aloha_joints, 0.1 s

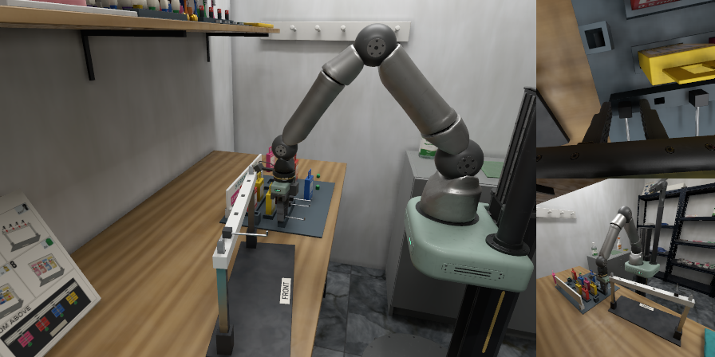R joints -11 36 -9 112 10 32 0, 514 29 44, 0 0 -100, -9 -100 0, 36. Torso joints 519. Base. Camera 306 994 573, 24 -89 -38, -96 -26 1
[-0.187, 0.636, -0.157, 1.961, 0.179, 0.560, 0.000, 0.32, 0.519, 0.000, 0.000, 0.000]

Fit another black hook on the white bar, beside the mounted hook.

[-0.196, 0.638, -0.164, 1.959, 0.174, 0.562, 0.007, 0.32, 0.519, 0.000, 0.000, 0.000]
